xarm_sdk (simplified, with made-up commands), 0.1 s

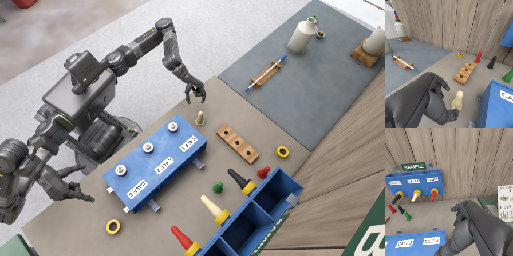R 438 -322 354, 38 52 -77, 81 -59 0, 72, tips 15 -12 123, 15 106 124, 6 44 75, -10 40 67, -21 39 60. L 526 260 132, 35 -51 -78, -82 -57 1, 31, tips 15 -15 124, 15 -78 125, 6 -44 74, -10 -40 66, -21 -39 60. Base. Camera 798 -343 1150, -19 41 -89, 87 49 4
right.set_servo_cartesian([438.4, -321.9, 354.4, 179.9, -40.1, 53.8])
right.set_gripper_position(637)
right.move_thumb(14.9, -12.3, 122.8)
right.move_index(15.3, 105.5, 123.8)
right.move_middle(6.3, 43.7, 74.6)
right.move_ring(-9.9, 39.8, 66.5)
right.move_little(-21.5, 39.1, 59.9)
left.set_servo_cartesian([526.4, 259.6, 131.5, 179.5, -38.6, -54.8])
left.set_gripper_position(277)
left.move_thumb(15.5, -14.8, 124.3)
left.move_index(15.3, -78.3, 125.1)
left.move_middle(6.4, -43.9, 74.3)
left.move_ring(-9.5, -40.0, 66.2)
left.move_little(-21.2, -38.7, 59.5)
base.move(0.0, 0.0, 0.0)

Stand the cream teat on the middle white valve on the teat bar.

right.set_servo_cartesian([438.5, -321.9, 354.2, 179.9, -40.1, 53.8])
right.set_gripper_position(634)
right.move_thumb(14.9, -12.5, 122.7)
right.move_index(15.4, 105.0, 124.2)
right.move_middle(6.3, 43.4, 74.5)
right.move_ring(-10.2, 39.7, 66.4)
right.move_little(-21.2, 38.8, 59.7)
left.set_servo_cartesian([530.6, 280.4, 88.3, 180.0, -38.3, -52.1])
left.move_index(15.4, -78.4, 125.1)
left.move_middle(6.4, -43.8, 73.5)
left.move_ring(-9.6, -40.2, 65.5)
left.move_little(-20.5, -38.8, 58.8)
